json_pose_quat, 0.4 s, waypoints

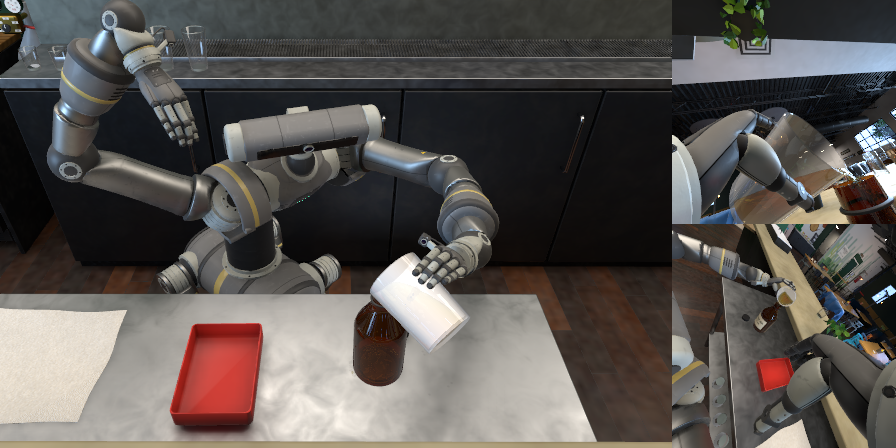R 310 -301 380, 0 0 -100, 100 0 0, 81, tips 13 -10 103, 18 89 104, 3 90 105, -11 90 102, -24 88 86. L 810 -207 253, 2 -97 -24, -24 23 -94, 81, tips 12 11 103, 17 -89 104, 3 -84 106, -11 -83 103, -23 -88 85. Camera 1132 -704 838, -56 55 -62, 71 71 0
{"right": {"position": [0.310, -0.301, 0.380], "rotation": [0.002, -0.708, -0.706, 0.000], "gripper": 0.081, "thumb": [0.013, -0.010, 0.103], "index": [0.018, 0.089, 0.104], "middle": [0.003, 0.090, 0.105], "ring": [-0.011, 0.090, 0.102], "little": [-0.024, 0.088, 0.086]}, "left": {"position": [0.810, -0.207, 0.253], "rotation": [0.070, 0.102, -0.780, 0.613], "gripper": 0.081, "thumb": [0.012, 0.011, 0.103], "index": [0.017, -0.089, 0.104], "middle": [0.003, -0.084, 0.106], "ring": [-0.011, -0.083, 0.103], "little": [-0.023, -0.088, 0.085]}}

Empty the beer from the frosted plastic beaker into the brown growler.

{"left": {"position": [0.810, -0.207, 0.255], "rotation": [0.066, 0.098, -0.779, 0.616], "gripper": 0.071, "thumb": [0.010, -0.017, 0.107], "index": [0.016, -0.080, 0.107], "middle": [0.004, -0.071, 0.106], "ring": [-0.011, -0.080, 0.104], "little": [-0.023, -0.087, 0.086]}}
